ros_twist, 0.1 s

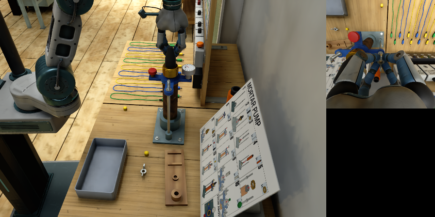R 575 60 303, 0 0 -100, 78 63 0, 13, tips 0 -15 157, 16 0 157, 0 17 158, -16 0 157. Base. Camera 542 -793 794, 0 74 -67, 100 -1 -1

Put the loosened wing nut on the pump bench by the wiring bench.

twist: {linear: {x: -0.123, y: 0.029, z: 0.010}, angular: {x: 0.00, y: 0.00, z: 0.00}}
gripper: {position: 0.000}
thumb: {thumb_x: 0.000, thumb_y: 0.000, thumb_z: 0.000}
index: {index_x: 0.000, index_y: 0.000, index_z: 0.000}
middle: {middle_x: 0.000, middle_y: 0.000, middle_z: 0.000}
ring: {ring_x: 0.000, ring_y: 0.000, ring_z: 0.000}
cmd_vel: {linear: {x: 0.000, y: 0.000}, angular: {z: 0.00}}
